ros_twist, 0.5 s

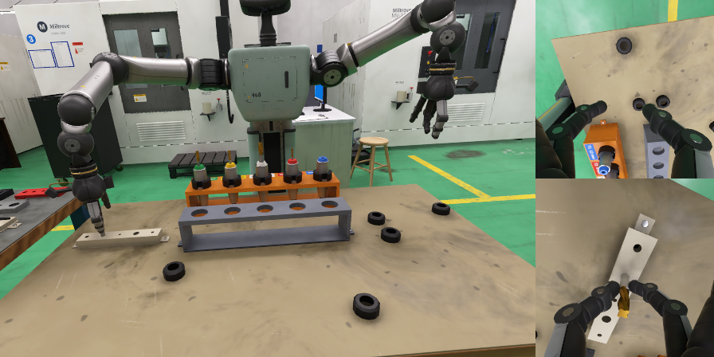R 561 -502 63, 2 0 -100, -89 -46 -2, 9, tips 0 -15 145, 23 102 129, 0 12 147, -23 103 129. L 472 440 262, 0 -1 -100, 99 -17 0, 43, tips 0 31 145, 23 -102 129, 0 -30 147, -23 -103 129. Base. Camera 1265 -28 450, -93 0 -36, 2 100 -5

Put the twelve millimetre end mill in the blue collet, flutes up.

right_twist: {linear: {x: 0.000, y: -0.001, z: 0.026}, angular: {x: 0.00, y: 0.00, z: 0.00}}
right_gripper: {position: 0.000}
right_thumb: {thumb_x: 0.000, thumb_y: 0.007, thumb_z: -0.005}
right_index: {index_x: 0.000, index_y: -0.019, index_z: 0.016}
right_middle: {middle_x: 0.000, middle_y: -0.014, middle_z: -0.007}
right_ring: {ring_x: 0.000, ring_y: -0.021, ring_z: 0.018}
left_twist: {linear: {x: 0.000, y: 0.000, z: 0.000}, angular: {x: 0.00, y: 0.00, z: 0.00}}
left_gripper: {position: 0.044}
left_thumb: {thumb_x: 0.000, thumb_y: 0.000, thumb_z: 0.000}
left_index: {index_x: 0.000, index_y: 0.000, index_z: 0.000}
left_middle: {middle_x: 0.000, middle_y: 0.000, middle_z: 0.000}
left_ring: {ring_x: 0.000, ring_y: 0.000, ring_z: 0.000}
cmd_vel: {linear: {x: 0.000, y: 0.000}, angular: {z: 0.000}}
